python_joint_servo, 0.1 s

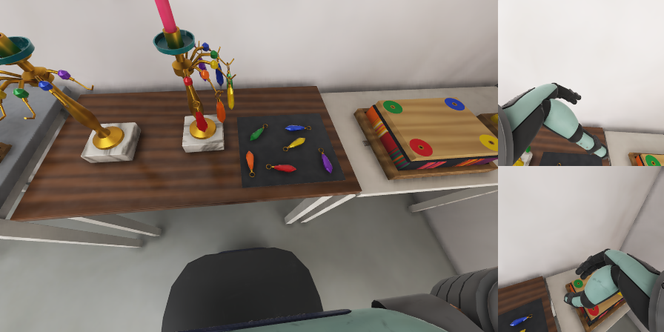R joints 91 119 -23 110 138 -116 127, 410 -396 481, 44 35 -83, 62 -78 0, 36, tips 12 15 105, 18 63 106, 4 64 106. L joints 146 18 -76 59 104 -85 144, 541 -220 481, 27 -68 -68, -93 -38 0, 81, tips 13 11 103, 18 -88 104, 3 -90 105. Torso joints 148. Base. Head -6 47. Camera 200 -6 476, 47 -7 -88, -10 -99 3
right.servo_j([1.589, 2.076, -0.399, 1.919, 2.409, -2.025, 2.221])
right.gripper.move(0.036)
right.move_thumb(0.012, 0.015, 0.105)
right.move_index(0.018, 0.063, 0.106)
right.move_middle(0.004, 0.064, 0.106)
left.servo_j([2.550, 0.314, -1.322, 1.031, 1.824, -1.490, 2.514])
left.gripper.move(0.081)
left.move_thumb(0.013, 0.011, 0.103)
left.move_index(0.018, -0.088, 0.104)
left.move_middle(0.003, -0.090, 0.105)
torso.move(0.148)
base.move(0.000, 0.000, 0.000)
head.move(-0.101, 0.821)

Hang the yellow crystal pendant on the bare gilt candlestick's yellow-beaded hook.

right.servo_j([1.590, 2.077, -0.401, 1.917, 2.408, -2.023, 2.219])
left.servo_j([2.551, 0.310, -1.322, 1.026, 1.823, -1.490, 2.514])
left.move_index(0.018, -0.089, 0.104)
left.move_middle(0.003, -0.089, 0.105)
